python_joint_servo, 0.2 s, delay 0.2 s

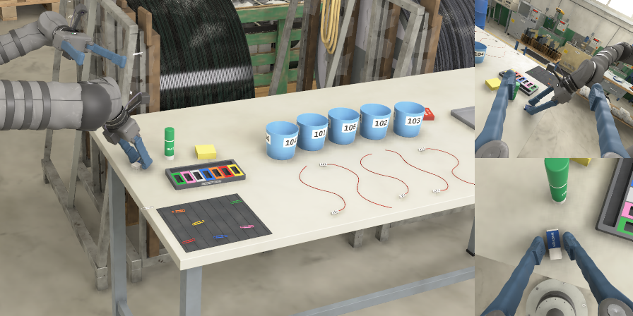R joints 81 -12 -110 75 75 -64 -99, 511 256 21, 38 31 -87, 63 -77 0, 32. L joints -20 44 39 107 -76 87 -78, 420 404 244, 55 -83 -7, -79 -55 28, 124. Camera 409 -1595 1007, 17 87 -47, 98 -17 5
right.servo_j([1.420, -0.218, -1.922, 1.317, 1.316, -1.109, -1.724])
right.gripper.move(0.032)
left.servo_j([-0.345, 0.761, 0.674, 1.863, -1.333, 1.520, -1.353])
left.gripper.move(0.124)

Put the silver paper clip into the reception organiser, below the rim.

right.servo_j([1.467, -0.056, -1.957, 1.655, 1.047, -1.238, -1.327])
